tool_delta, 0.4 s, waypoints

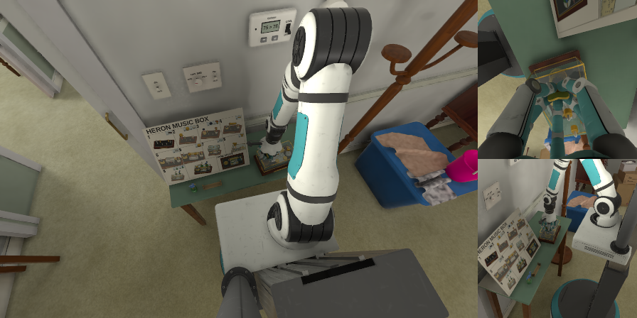R 146 813 455, 0 100 0, 79 0 62, 11, tips 0 -14 146, 14 -7 146, 8 11 146, -7 11 145, -13 -1 146. Camera 915, 0 88 47, 100 0 0

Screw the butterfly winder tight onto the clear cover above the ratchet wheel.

R502500497500500500505t500496500i504499500m502503500r498503500l497499500
